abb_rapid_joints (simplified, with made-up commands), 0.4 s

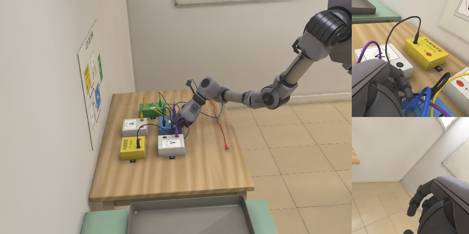R joints 0 14 131 0 -83 14, 468 -341 209, 21 -9 -97, 96 -15 22, 10, tips 16 28 109, 22 64 110, 5 43 74, -11 40 66, -27 37 60. L joints 28 1 54 -46 -69 148, 628 408 59, 67 20 -71, 46 -87 18, 6, tips 15 -32 108, 22 -61 110, 5 -43 74, -11 -40 66, -27 -38 60. Torso joints 599. Base. Camera -706 1596 918, 67 -61 -42, -69 -72 -6
T_ROB_R: MoveAbsJ [0.3,13.8,130.7,0.0,-82.8,14.3], v10, fine, tool0;
T_ROB_R: g_MoveTo 10.2;
T_ROB_R: Set_thumb [15.5,28.4,108.7];
T_ROB_R: Set_index [22.4,63.9,109.9];
T_ROB_R: Set_middle [5.0,43.3,74.3];
T_ROB_R: Set_ring [-11.3,40.0,65.9];
T_ROB_R: Set_little [-27.0,37.3,59.5];
T_ROB_L: MoveAbsJ [28.0,0.5,54.5,-46.5,-69.4,148.4], v10, fine, tool0;
T_ROB_L: g_MoveTo 5.7;
T_ROB_L: Set_thumb [15.2,-31.6,108.3];
T_ROB_L: Set_index [22.2,-61.3,109.6];
T_ROB_L: Set_middle [5.0,-43.3,74.3];
T_ROB_L: Set_ring [-11.3,-40.3,65.6];
T_ROB_L: Set_little [-27.1,-37.8,59.6];
Set_torso [598.8];
Set_base [0.0,0.0,0.0];

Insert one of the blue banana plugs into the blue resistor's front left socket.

T_ROB_R: Set_thumb [15.4,27.8,108.7];
T_ROB_R: Set_index [22.5,63.9,109.9];
T_ROB_R: Set_middle [5.0,43.1,73.8];
T_ROB_R: Set_ring [-11.6,40.0,66.0];
T_ROB_R: Set_little [-27.3,37.5,59.2];
T_ROB_L: MoveAbsJ [28.0,0.5,54.7,-46.5,-69.5,148.3], v10, fine, tool0;
T_ROB_L: g_MoveTo 0.0;
T_ROB_L: Set_thumb [15.2,-36.6,108.4];
T_ROB_L: Set_index [21.2,-56.3,109.6];
T_ROB_L: Set_middle [5.0,-43.3,74.4];
T_ROB_L: Set_ring [-11.4,-40.3,65.8];
T_ROB_L: Set_little [-27.1,-37.8,59.7];
